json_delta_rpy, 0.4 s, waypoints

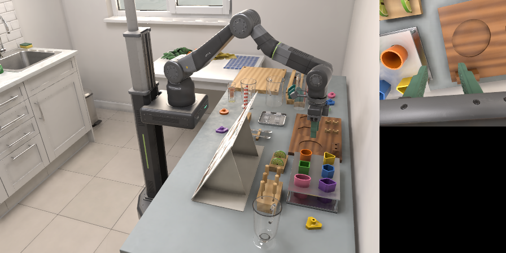R 725 -233 985, 6 -3 -100, 12 99 -2, 50. Base. Camera 693 -1446 1685, -33 80 -50, 94 35 -6

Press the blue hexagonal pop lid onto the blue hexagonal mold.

{"arm": {"position": {"x": 18.2, "y": 152.0, "z": -2.3}, "rotation": {"roll": -0.9, "pitch": -2.9, "yaw": -5.6}}, "base": {"forward": 0.0, "left": 0.1, "turn_left": 0.0}}
